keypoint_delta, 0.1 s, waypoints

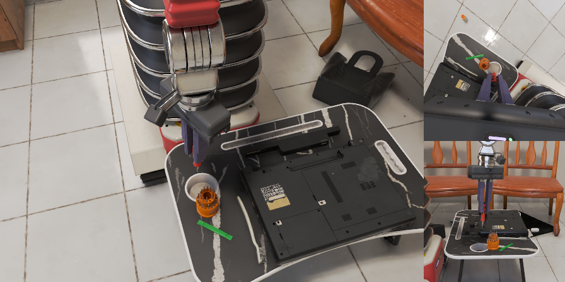R -39 587 421, -4 100 5, -67 -6 74, 16. Camera 1023, -1 79 61, 100 1 0

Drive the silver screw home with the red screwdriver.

R547495492498500510503502486
